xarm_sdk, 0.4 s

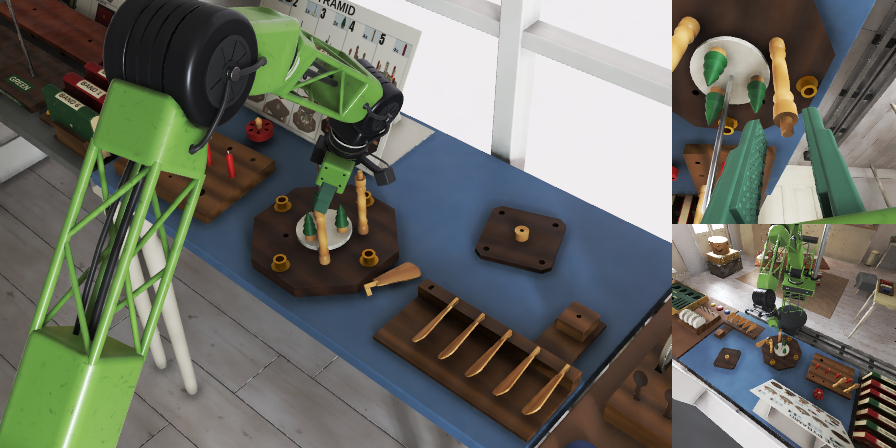R 885 33 924, -7 34 -94, -98 -22 0, 29. Base. Camera -94 -575 1950, 63 37 -68, 46 -89 -6
arm.set_servo_cartesian([885.0, 33.0, 924.4, -179.9, 20.1, -77.3])
arm.set_gripper_position(241)
base.move(0.0, 0.0, 0.0)

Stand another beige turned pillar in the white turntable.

arm.set_servo_cartesian([901.7, 43.8, 973.1, -180.0, 15.7, -98.3])
arm.set_gripper_position(286)
